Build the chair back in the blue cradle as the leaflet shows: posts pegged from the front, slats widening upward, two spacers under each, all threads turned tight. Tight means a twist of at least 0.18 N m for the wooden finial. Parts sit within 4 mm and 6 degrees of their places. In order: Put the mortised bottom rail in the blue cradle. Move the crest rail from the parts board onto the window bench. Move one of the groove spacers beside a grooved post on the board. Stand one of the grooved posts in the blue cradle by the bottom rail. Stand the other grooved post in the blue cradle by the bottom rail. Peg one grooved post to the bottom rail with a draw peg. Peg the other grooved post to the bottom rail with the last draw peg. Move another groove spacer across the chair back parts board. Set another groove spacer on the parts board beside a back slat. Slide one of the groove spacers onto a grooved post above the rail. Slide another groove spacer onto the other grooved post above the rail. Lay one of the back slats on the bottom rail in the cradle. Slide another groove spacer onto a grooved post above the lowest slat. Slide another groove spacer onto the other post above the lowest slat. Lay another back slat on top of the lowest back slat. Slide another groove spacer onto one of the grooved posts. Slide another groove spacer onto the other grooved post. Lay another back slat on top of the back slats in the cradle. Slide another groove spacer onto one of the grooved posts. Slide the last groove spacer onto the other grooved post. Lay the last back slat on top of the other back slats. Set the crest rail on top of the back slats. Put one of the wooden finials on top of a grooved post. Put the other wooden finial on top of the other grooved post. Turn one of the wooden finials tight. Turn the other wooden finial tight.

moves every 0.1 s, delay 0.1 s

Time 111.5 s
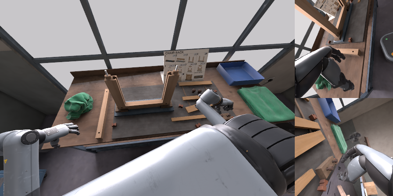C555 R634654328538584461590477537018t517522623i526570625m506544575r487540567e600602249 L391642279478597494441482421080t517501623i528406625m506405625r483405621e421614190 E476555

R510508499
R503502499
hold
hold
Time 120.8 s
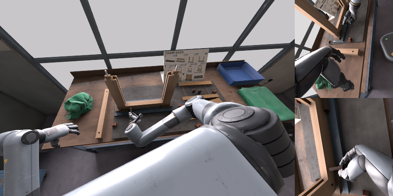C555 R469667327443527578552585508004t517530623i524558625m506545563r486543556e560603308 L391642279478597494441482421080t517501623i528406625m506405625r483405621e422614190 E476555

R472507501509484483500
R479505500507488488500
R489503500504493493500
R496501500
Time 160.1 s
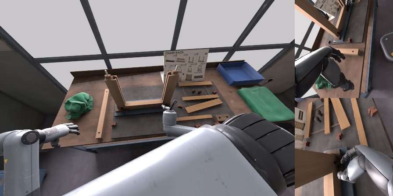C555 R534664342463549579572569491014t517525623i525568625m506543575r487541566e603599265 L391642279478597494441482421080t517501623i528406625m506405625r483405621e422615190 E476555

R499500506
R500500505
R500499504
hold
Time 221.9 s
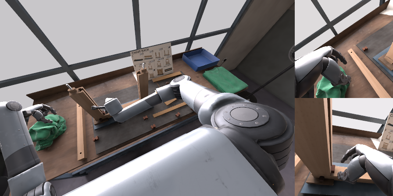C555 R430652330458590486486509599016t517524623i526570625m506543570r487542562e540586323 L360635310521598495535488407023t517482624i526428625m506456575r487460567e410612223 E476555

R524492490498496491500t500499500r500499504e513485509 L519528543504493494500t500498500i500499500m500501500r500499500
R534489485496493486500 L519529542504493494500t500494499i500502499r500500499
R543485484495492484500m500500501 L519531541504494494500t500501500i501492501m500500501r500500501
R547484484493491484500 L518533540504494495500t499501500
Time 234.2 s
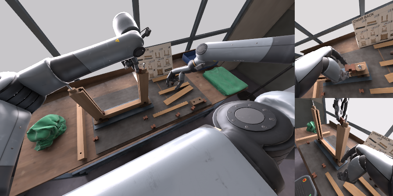C555 R537610345480590460420508560018t517523623i526570625m506544575r487541566e610524286 L482587358530595488564471429007t517469623i525438624m506455563r486457556e417548284 E476555

L498502497510500497500
L498503496510500497500e485506492
L499503497510500497500e486506492
L499504496512500498500
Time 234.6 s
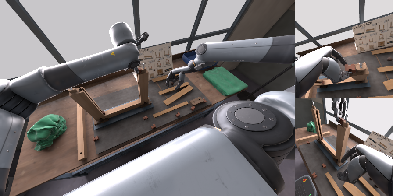C555 R537610345480590460420508560018t517523623i526570625m506544575r487541566e610524287 L482588357534594502563479426007t517469623i525438624m506455563r486457556e412552281 E476555

L499506495514500498500
L500505495511500499500
L500505496505500500500
L500505498502500500500
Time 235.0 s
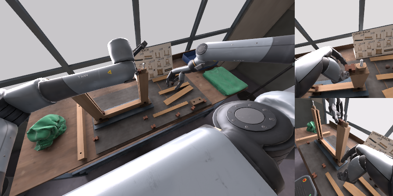C555 R537609345480590460420508560018t517523623i526570625m506544575r487541566e610524287 L482590356535592518563490423007t517469623i525438624m506455563r486457556e406555277 E476555

L500507499501500499500
L499508500501500498500t503482494
L499507500501500497500
L499504499
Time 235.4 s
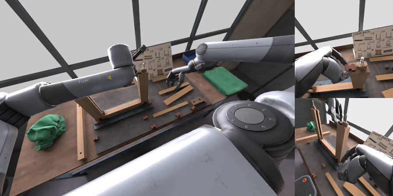C555 R537610345480590460420508560018t517523623i526570625m506544575r487541566e610524286 L482593356537591519563491423007t517469623i525438624m506455563r486457556e404557276 E476555

hold
hold
L500500500
L500501500
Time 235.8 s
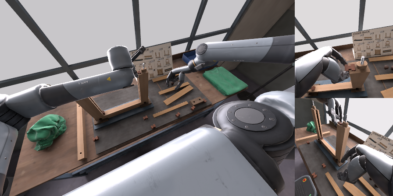C555 R537609345480590460420508560018t517523623i526570625m506544575r487541566e610524287 L482594356538590520563490423007t517469623i525438624m506455563r486457556e404559275 E476555

L499507500e499501499
L499515500e498503498
L500525500501500500500
L500533500
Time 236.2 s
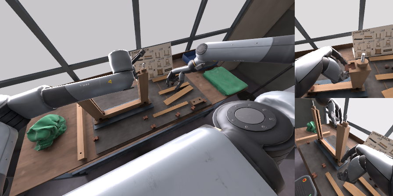C555 R537609345480590460420508560018t517523623i526570625m506544575r487541566e610523287 L482598356538590520563490423007t517469623i525438624m506455563r486457556e404559275 E476555

L500537500
L500538499501499499500e502517496
L500539499
L499538499
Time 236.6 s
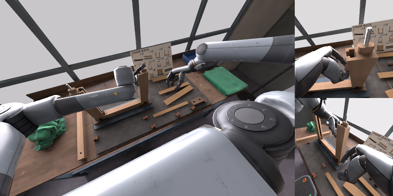C555 R537609345480590461420508560018t517523623i526570625m506544575r487541566e610524286 L482614356538590521563491423007t517469623i525438624m506455563r486457556e405566273 E476555

L499539500
L500539500e505515497
L500539500
L500538499501500500500
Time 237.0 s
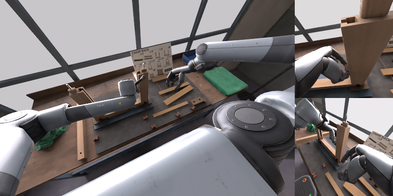C555 R537609345480590460420508560018t517523623i526570625m506544575r487541566e610523287 L482631356538590521563491423007t517469623i525438624m506455563r486457556e406574272 E476555

L499538499
L499537500e509516496
L500536500501499500500e509514497
L499534500e509514497
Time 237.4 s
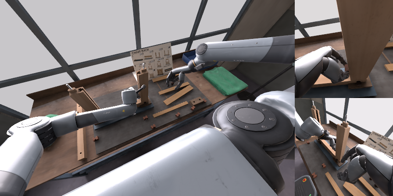C555 R537610345480590461420508560018t517523623i526570625m506544575r487541566e610524287 L481647356538590522564491423007t517469623i525438624m506455563r486457556e410582270 E476555

L499527500
L500519500
L499512500
L499507500
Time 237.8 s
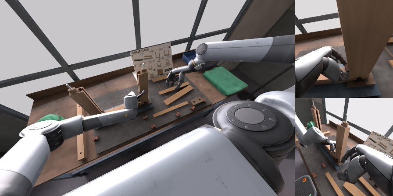C555 R537609345480590461420508560018t517523623i526570625m506544575r487541566e610524287 L481658356538590522564492424007t516469623i525438624m506455563r486457556e414587269 E476555

L499503500
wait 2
Rt500500501
Rt500496501i500506501m500500504
Rt500486502i502517502m500505522
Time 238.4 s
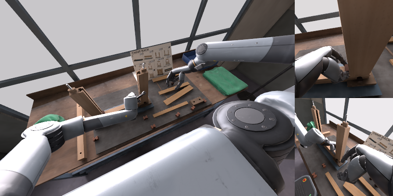C555 R537609345480590461420508560018t517523623i526570625m506544575r487541566e610524287 L481659356538590523564492424007t517469623i525438624m506455563r486457556e414588269 E476555

Rt500475501i502525501m500528543
Rt500471498i503529497m500552543
Rt500477497i502520497m500552527
Rm500538508
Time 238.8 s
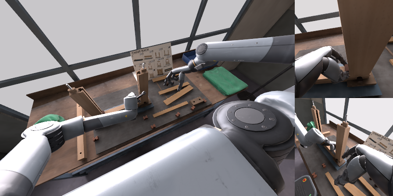C555 R537609345480590460420508560064t517500625i528595626m506567617r487541566e610524287 L481659356538590523564492424007t517469623i525438624m506455563r486457556e414588269 E476555

Ri500504499m500519500
hold
R500500500500499500500t500502501i500498501m500498500 Lt503487496i499514495
R500503500501494501500t500507502i499493501m500490500 Lt501496499i500505499
